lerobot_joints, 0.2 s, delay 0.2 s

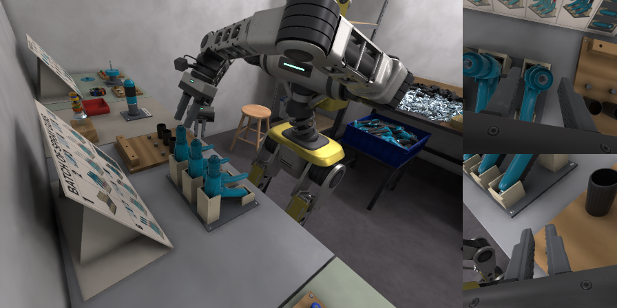R joints 101 116 -147 127 -39 26 76, 262 -266 49, 51 70 -50, 81 -58 0, 14. L joints 113 -7 -103 95 -96 78 -77, 405 -113 207, 47 0 -88, 0 -100 0, 45. Torso joints 417. Base. Camera 672 426 497, -54 -63 -56, -80 60 8
{"right_j1.pos": 100.5, "right_j2.pos": 115.9, "right_j3.pos": -146.6, "right_j4.pos": 126.9, "right_j5.pos": -38.9, "right_j6.pos": 25.7, "right_j7.pos": 76.4, "right_grip.pos": 13, "left_j1.pos": 113.3, "left_j2.pos": -7.2, "left_j3.pos": -103.1, "left_j4.pos": 95.3, "left_j5.pos": -95.9, "left_j6.pos": 77.9, "left_j7.pos": -76.6, "left_grip.pos": 41, "t1.pos": 416.7, "forward.pos": 0.0, "left.pos": 0.0, "turn_left.pos": 0.0}

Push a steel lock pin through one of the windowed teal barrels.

{"right_j1.pos": 98.9, "right_j2.pos": 113.7, "right_j3.pos": -146.7, "right_j4.pos": 126.1, "right_j5.pos": -34.2, "right_j6.pos": 24.4, "right_j7.pos": 71.8, "right_grip.pos": 13, "left_j1.pos": 113.3, "left_j2.pos": -7.1, "left_j3.pos": -103.2, "left_j4.pos": 95.4, "left_j5.pos": -95.9, "left_j6.pos": 77.8, "left_j7.pos": -76.5, "left_grip.pos": 41, "t1.pos": 417.1, "forward.pos": 0.1, "left.pos": 0.0, "turn_left.pos": 0.0}
